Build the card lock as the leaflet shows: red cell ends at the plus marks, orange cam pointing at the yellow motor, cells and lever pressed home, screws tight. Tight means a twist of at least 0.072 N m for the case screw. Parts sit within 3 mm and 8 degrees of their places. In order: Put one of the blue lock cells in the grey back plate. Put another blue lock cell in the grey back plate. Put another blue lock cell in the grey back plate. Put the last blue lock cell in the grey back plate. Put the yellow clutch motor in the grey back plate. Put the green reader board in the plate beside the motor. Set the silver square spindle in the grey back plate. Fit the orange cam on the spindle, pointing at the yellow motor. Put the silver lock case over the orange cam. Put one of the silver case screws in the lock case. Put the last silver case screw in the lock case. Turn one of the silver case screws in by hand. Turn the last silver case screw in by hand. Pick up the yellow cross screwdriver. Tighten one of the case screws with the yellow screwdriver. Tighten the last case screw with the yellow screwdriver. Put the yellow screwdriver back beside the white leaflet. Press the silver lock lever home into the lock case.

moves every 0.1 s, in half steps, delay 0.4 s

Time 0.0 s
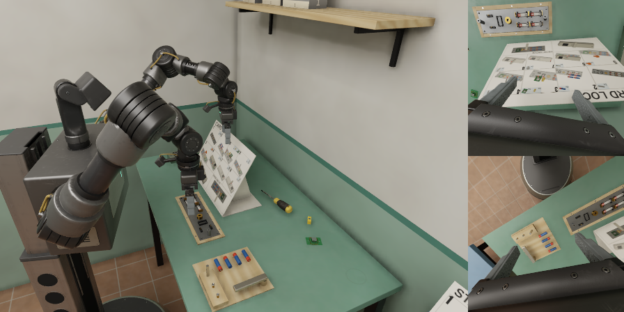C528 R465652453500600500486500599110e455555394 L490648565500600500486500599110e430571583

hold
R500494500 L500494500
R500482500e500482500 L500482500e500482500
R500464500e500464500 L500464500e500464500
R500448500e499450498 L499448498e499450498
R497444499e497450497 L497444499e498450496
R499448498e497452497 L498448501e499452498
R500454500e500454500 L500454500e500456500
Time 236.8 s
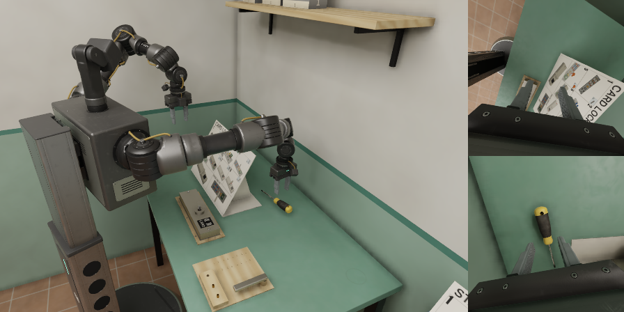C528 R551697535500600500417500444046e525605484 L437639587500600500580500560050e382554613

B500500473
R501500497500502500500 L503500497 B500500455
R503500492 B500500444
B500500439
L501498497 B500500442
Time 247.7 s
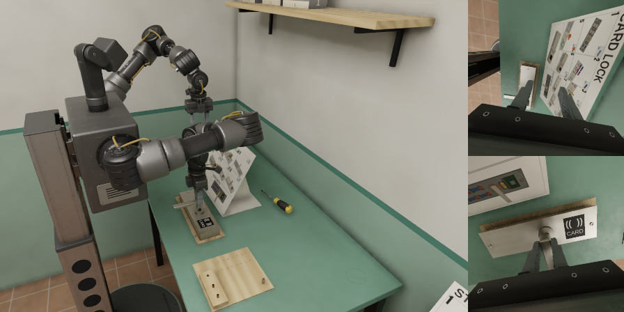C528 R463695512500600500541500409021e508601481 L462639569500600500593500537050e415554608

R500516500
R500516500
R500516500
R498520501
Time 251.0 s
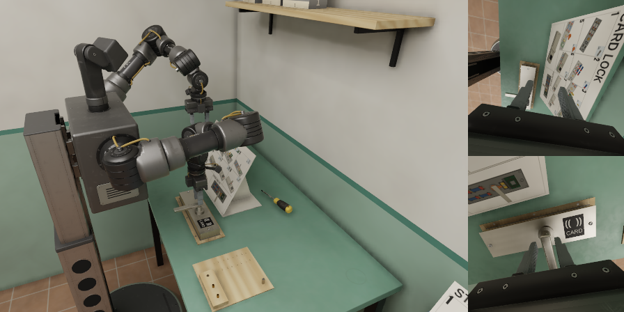C528 R463692512500600500541500409034e508598481 L462639569500600500593500537050e415554608

R505498455e505474470
R503500475e501476482
R501500491e500490494
Re501498497
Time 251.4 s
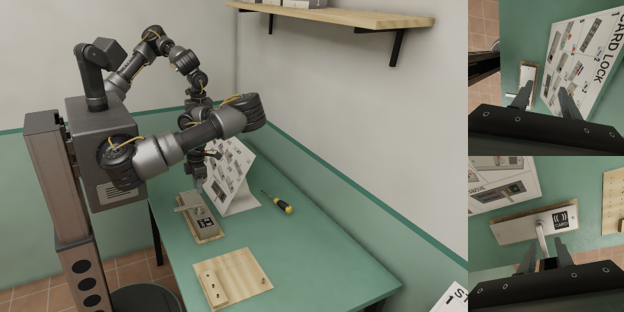C528 R464676505501600500541500409034e509583472 L462639569500600500593500537050e415554608

hold
hold
hold
hold
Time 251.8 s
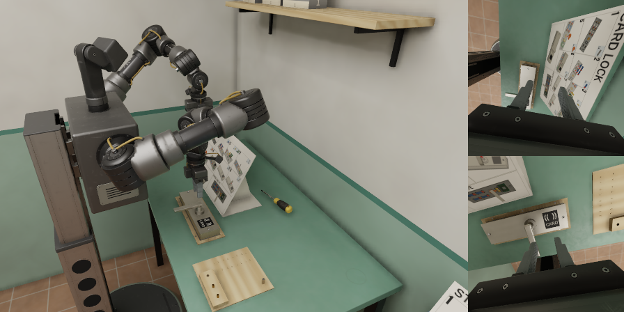C528 R465676499500600500541500409034e510579468 L462639569500600500593500537050e415554608

hold
hold
hold
hold
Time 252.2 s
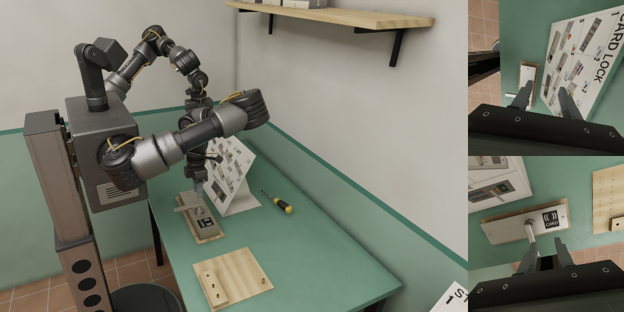C528 R465676499500600500541500409034e510579468 L462639569500600500593500537050e415554608

hold
hold
hold
hold
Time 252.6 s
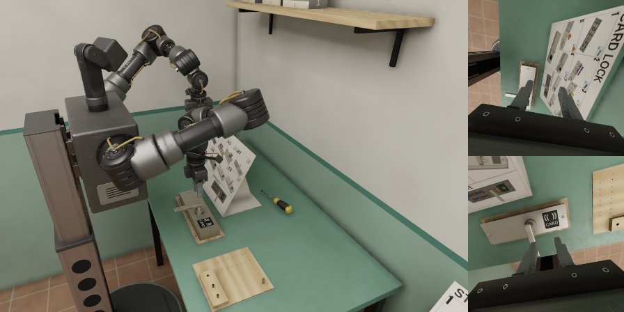C528 R465676499500600500541500409034e510579468 L462639569500600500593500537050e415554608

hold
hold
hold
hold
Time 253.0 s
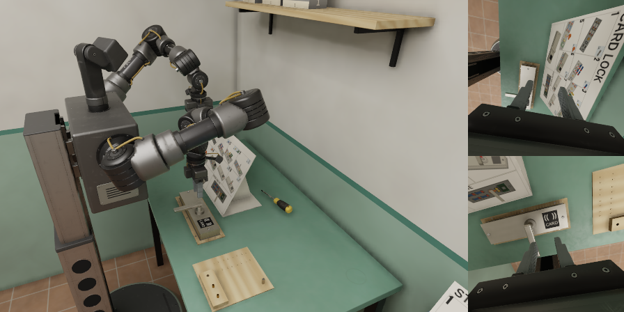C528 R465676499500600500541500409034e510579468 L462639569500600500593500537050e415554608

done
